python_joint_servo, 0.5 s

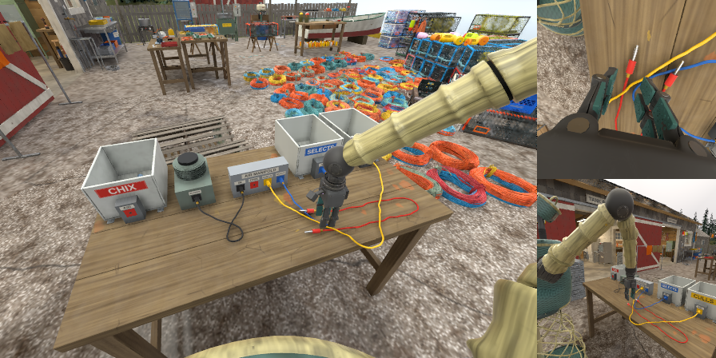R joints 143 39 15 127 -70 -43 -33, 576 -301 909, -1 0 -100, 100 -10 -1, 40. Torso joints 631. Base. Head -11 40. Camera 134 -17 1489, 75 -15 -64, -19 -98 0
arm.servo_j([2.498, 0.682, 0.255, 2.211, -1.220, -0.753, -0.577])
arm.gripper.move(0.040)
torso.move(0.631)
base.move(0.000, 0.000, 0.000)
head.move(-0.192, 0.699)

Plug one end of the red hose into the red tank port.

arm.servo_j([2.436, 0.632, 0.296, 2.204, -1.238, -0.718, -0.512])
arm.gripper.move(0.034)
torso.move(0.633)
base.move(0.000, 0.000, 0.001)
